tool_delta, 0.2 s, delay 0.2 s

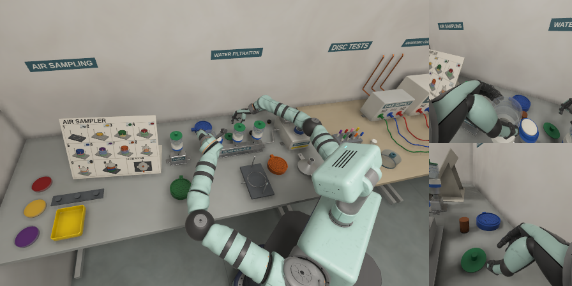R 182 922 966, -32 84 -44, -81 0 58, 18, tips 13 18 104, 12 61 106, 5 36 62. L 23 774 725, 40 67 62, 84 0 -55, 51, tips 13 -6 105, 17 -69 105, 4 -70 105. Base. Camera 996, 5 75 66, 100 -6 0

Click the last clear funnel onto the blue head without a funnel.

R501500500500500500501t500500500i500500500m500501500 L511500513500500500485t503456488i499529493m500517496 B500500500
